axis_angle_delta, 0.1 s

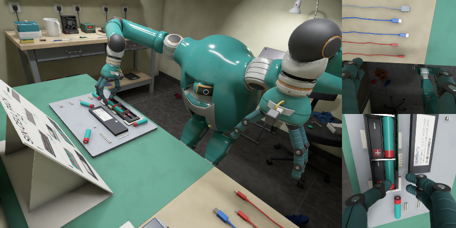R 458 -261 879, 26 0 -97, 96 5 26, 25, tips 0 -22 146, 12 20 147, -12 20 146. L 441 419 1037, 0 0 -100, 0 -100 0, 126, tips 0 75 145, 12 -74 147, -12 -74 147. Base. Camera 855 503 1324, -63 -58 -52, -72 69 10

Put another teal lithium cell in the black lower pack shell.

right position: 3.9 -1.9 0.6; rotation: -0.04 0.52 0.85 11.7; gripper: 2.6; thumb: 0.0 -0.1 0.0; index: 0.0 0.1 0.0; middle: 0.0 0.1 0.0
left position: 0.0 0.0 0.0
